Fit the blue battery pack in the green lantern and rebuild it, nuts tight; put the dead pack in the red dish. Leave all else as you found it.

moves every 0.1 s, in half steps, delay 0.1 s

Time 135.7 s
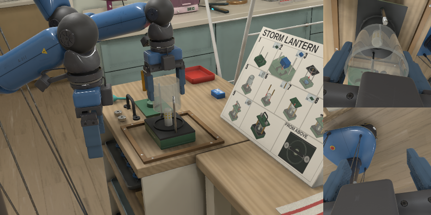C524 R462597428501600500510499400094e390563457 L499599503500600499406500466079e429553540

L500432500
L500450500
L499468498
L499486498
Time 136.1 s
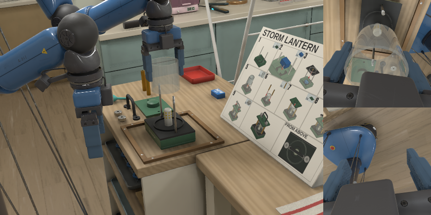C524 R462597428501600500510499400094e390563457 L498588503500600500406500466079e431552539

L500496500
hold
hold
L512502507
L526506516
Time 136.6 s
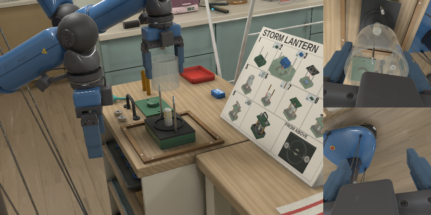C524 R462597428501600500510499400094e390563457 L499588503500600500406500466079e432552539

L545512537
L557518558
L550522577
L535524590502500499500
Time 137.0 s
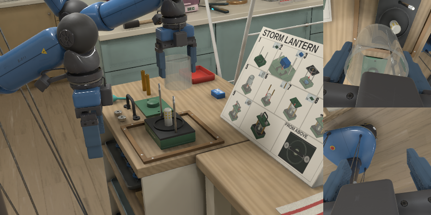C524 R462597428501600500510500400094e390563457 L510592515500600499406499466079e437550543

L520528597
L513530598
L504530599
L499532598
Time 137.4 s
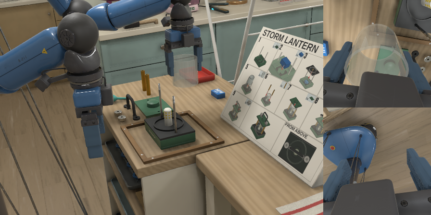C524 R462597429501600500510499400094e390563457 L513598537500600500406500466079e436552551

L494530598
L490530599
L488530600
L487532598
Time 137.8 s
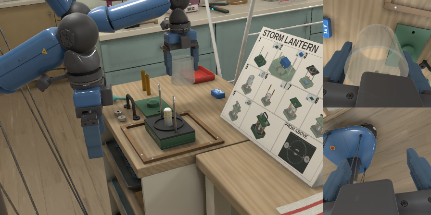C524 R462597428501600500510500400094e390563457 L512605559500600500406500466079e432554560

L483530596
L482530597
L479530597
L478530595
